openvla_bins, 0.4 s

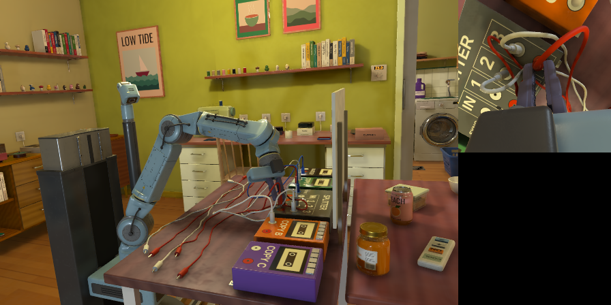R 145 121 953, 22 90 -38, -94 9 -32, 11. Base. Camera 392, -7 -98 -19

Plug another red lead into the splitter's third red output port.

129 142 131 129 128 129 0 128 128 128
